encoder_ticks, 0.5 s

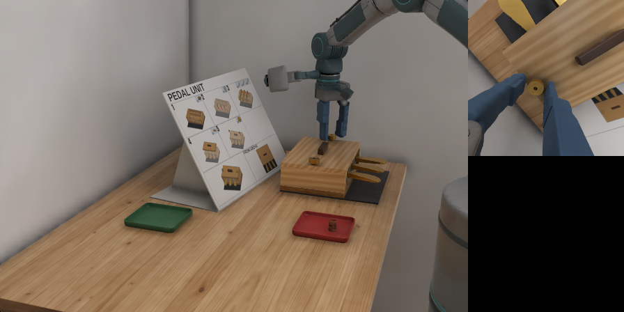R joints -47 59 63 -1 58 5, 516 518 96, 1 -2 -100, -68 73 -2, 36. Torso joints 253. Base. Camera -1160 123 561, 89 35 -30, 38 -93 2
1511,2722,2762,2034,2709,2101,36,253,0,0,2048

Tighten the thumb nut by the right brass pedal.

1519,2696,2815,2034,2686,1342,36,253,0,0,2048
